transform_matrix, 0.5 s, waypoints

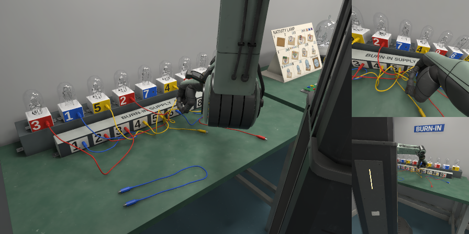R 322 -353 86, 28 23 -93, 64 -77 0, 0, tips 22 46 129, 25 62 131, 8 52 88, -13 48 79. Base. Camera 9 427 554, 34 -79 -51, -92 -39 0
matrix: 0.719 0.638 0.276 0.322 0.596 -0.770 0.228 -0.353 0.358 0.001 -0.934 0.086; gripper: 0.000; thumb: 0.022 0.046 0.129; index: 0.025 0.062 0.131; middle: 0.008 0.052 0.088; ring: -0.013 0.048 0.079
base: 0.000 0.000 0.000

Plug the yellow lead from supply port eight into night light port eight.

matrix: 0.719 0.638 0.277 0.307 0.596 -0.770 0.228 -0.380 0.358 0.001 -0.934 0.120; thumb: 0.023 0.054 0.125; index: 0.027 0.054 0.126; middle: 0.008 0.052 0.080; ring: -0.013 0.049 0.072
